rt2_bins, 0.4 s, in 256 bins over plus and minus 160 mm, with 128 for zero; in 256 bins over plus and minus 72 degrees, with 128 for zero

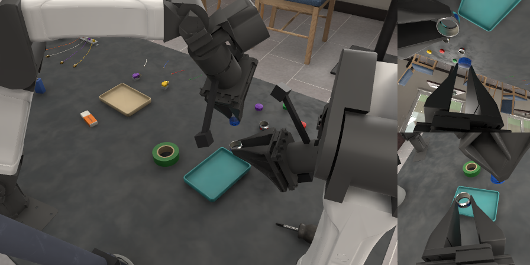R 300 -111 118, -6 87 -48, 100 6 -2, 23. L 357 -77 142, 53 -16 -83, 11 99 -13, 20. Camera -143 -254 580, 66 34 -67, 43 -90 -4

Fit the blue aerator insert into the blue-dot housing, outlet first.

0 128 128 128 128 128 128 211 86 113 132 124 130 141 204
